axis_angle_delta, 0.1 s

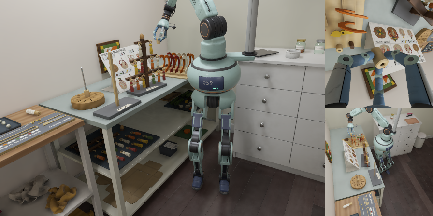R -338 -433 1037, 41 -28 -87, 71 -50 50, 25, tips 0 -20 146, 18 10 146, -17 10 146. Base. Camera 1442 134 1283, -87 -28 -40, -28 96 -7

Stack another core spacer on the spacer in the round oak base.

position: 4.9 -2.2 1.2; rotation: 0.35 0.01 -0.93 1.5; gripper: 1.0; thumb: 0.0 1.1 -0.5; index: -1.5 -0.7 -0.7; middle: 1.6 -0.8 -0.8
base: 0.0 0.0 0.0
